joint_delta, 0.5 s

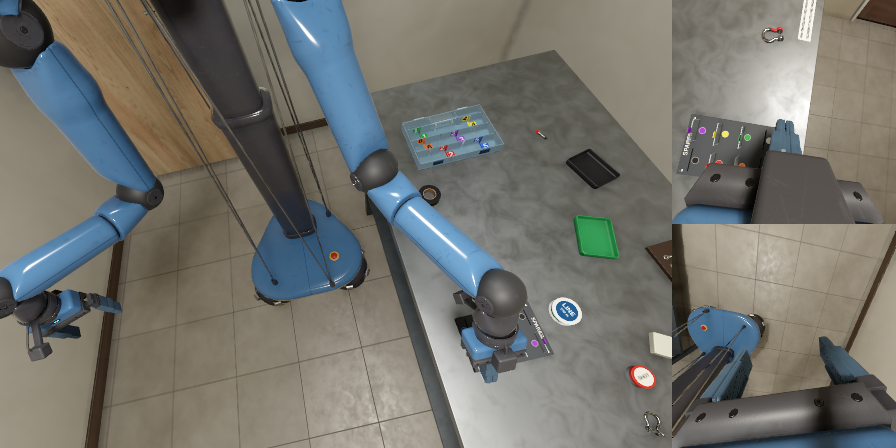R joints 35 4 111 0 -114 123, 380 -429 121, 0 0 -100, 36 -93 0, 94. L joints 23 27 73 12 -71 -24, 669 421 125, 51 0 -86, 0 -100 0, 0. Torso joints 802. Base. Camera 624 195 817, -45 0 -89, 20 98 -10

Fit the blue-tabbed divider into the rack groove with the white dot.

R501500499500500500500 L540480456525553444499 B500500500
